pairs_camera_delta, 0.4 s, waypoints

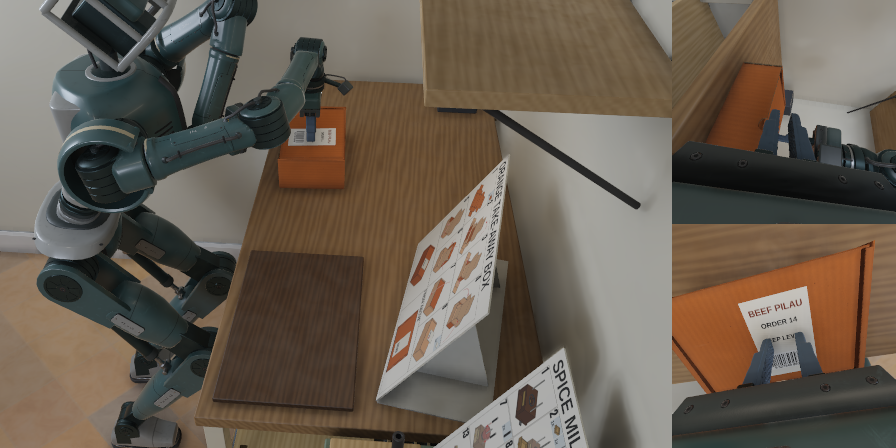R -60 -223 1646, -1 77 63, -2 63 -77, 30. L -171 -251 1647, 63 -32 70, 24 -78 -58, 13. Base. Camera 968, 1 -77 -63

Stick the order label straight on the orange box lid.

R: position x=-34 y=+0 z=+1 rotation rx=+0.1 ry=-0.1 rz=+0.2 | L: position x=+0 y=+0 z=+0 | base forward=+0 left=+0 turn_left=+0.0
